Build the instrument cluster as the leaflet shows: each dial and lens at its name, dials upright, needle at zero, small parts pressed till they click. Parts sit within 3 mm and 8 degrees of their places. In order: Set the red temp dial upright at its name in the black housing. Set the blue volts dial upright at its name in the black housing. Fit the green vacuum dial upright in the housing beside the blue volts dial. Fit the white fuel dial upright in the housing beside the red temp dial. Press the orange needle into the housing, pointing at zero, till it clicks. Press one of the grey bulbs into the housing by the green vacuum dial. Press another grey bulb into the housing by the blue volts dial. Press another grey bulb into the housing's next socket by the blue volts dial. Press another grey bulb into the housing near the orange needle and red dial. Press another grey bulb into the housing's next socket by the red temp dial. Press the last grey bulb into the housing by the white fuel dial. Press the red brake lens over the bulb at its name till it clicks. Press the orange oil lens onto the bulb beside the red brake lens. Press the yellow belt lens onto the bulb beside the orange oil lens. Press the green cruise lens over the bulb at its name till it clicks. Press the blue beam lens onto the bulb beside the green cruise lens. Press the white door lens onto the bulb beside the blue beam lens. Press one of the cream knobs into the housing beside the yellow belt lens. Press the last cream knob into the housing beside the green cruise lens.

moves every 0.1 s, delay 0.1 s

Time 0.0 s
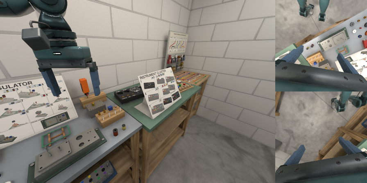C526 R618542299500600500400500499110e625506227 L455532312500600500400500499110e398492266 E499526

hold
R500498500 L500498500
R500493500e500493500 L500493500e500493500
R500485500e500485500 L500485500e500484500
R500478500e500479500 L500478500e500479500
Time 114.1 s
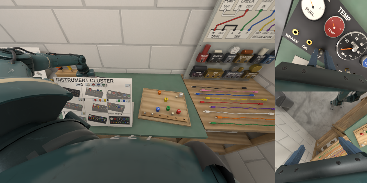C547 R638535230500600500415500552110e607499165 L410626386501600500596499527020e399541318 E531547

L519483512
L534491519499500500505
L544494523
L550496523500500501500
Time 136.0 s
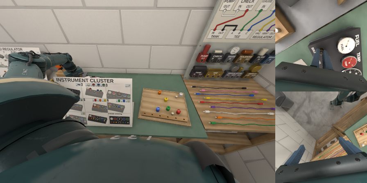C547 R638536230500600500415500552110e607499165 L387628390502600500570498572010e404546322 E531547

hold
L500503500
L500507500
L500508500
L500509500
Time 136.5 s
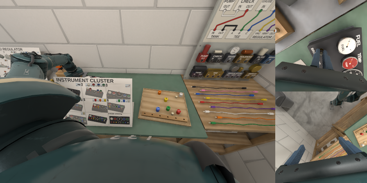C547 R638536230500600500415500552110e607499165 L387629391502600500569498572010e405547323 E531547

L499512500
L499515500
L500515500499501501500
hold
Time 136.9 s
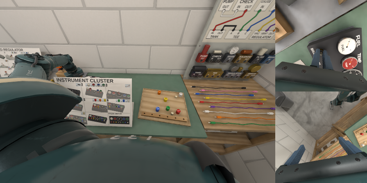C547 R638536230500600501415499552110e606499166 L386629392502600501569497572010e405548325 E531547

L500509500
L500504500
L500500500
L500497500
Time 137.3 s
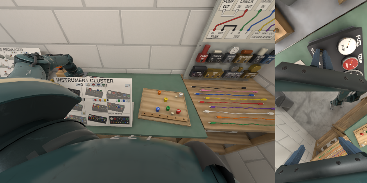C547 R638536230500600500415500552110e607499165 L387629391501600500570499572011e405548324 E531547

hold
L500496500
hold
hold
L500496500500500500510
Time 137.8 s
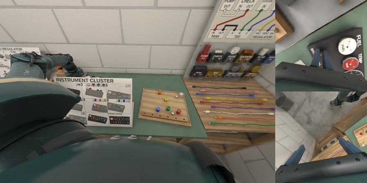C547 R638535230500600500415500552110e607499165 L387629390501600500570499571011e405547323 E531547

L500496500500500500509
hold
hold
L500495500
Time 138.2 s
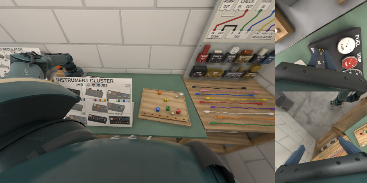C547 R638536230500600500415500552110e607499165 L387628391501600500570499572020e405547323 E531547

L500483500
L508477501500498500500
L523482503500496500500
L538490504500495500517e497489500
